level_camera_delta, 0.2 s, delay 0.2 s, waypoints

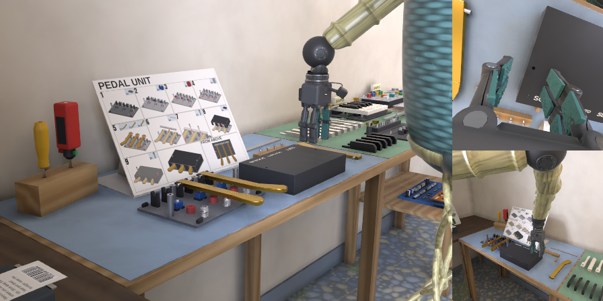R 252 341 1474, 0 100 0, -63 -1 -78, 55. Camera 432, 0 26 97, 100 0 0

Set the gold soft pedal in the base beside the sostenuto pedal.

R560500580499495500504
